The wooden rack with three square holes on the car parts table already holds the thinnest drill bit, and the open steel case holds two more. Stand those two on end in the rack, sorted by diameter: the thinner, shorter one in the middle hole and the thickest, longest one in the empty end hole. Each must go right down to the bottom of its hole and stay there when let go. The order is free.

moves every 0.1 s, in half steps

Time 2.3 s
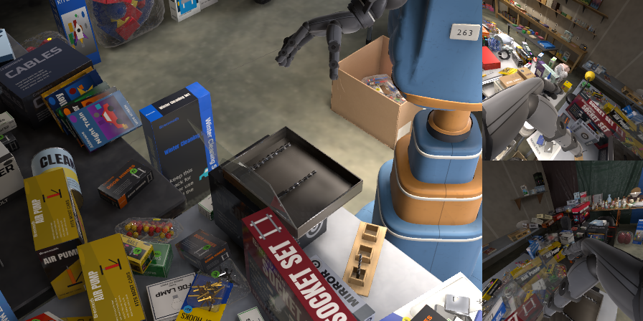C545 R526694512461565435415500552096t517487622i529606624m506607625r482607621e517630573 L646696450415550513506484599096t517513622i529394624m506393625r482393621e711727515

R502498502 L502498502
hold
Rr501490501
Rr504458495
Rr505436468
Rr504446448
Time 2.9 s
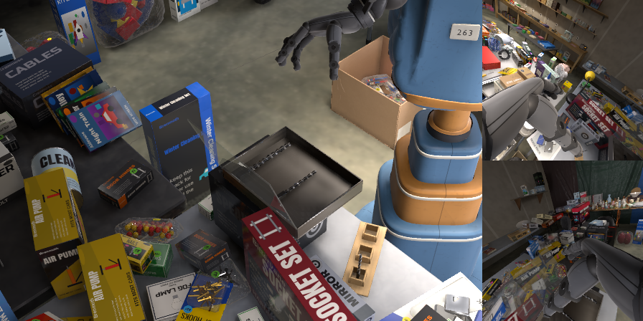C545 R526694512461566435415500552096t517487622i529606624m506607625r484581621e517630573 L646696450415550513506484598096t517513622i529394624m506393625r482393621e711727515

Rr501474452
hold
Rr500500492
Rr500500497
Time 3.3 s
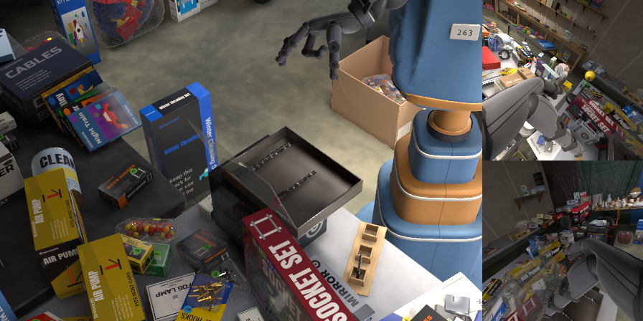C545 R526694512461566435415500552096t517487622i529606624m506607625r487540568e517630573 L646696450415550513506484598096t517513622i529394624m506393625r482393621e711727515

R497494495502496498500t500506502i499494501m500494500
R488490484507490497500t500511502i499489501m500488500
R480486474511482496500t500512502i499489501m500488500
R473486467515476494500t500512500i499488500m500488500
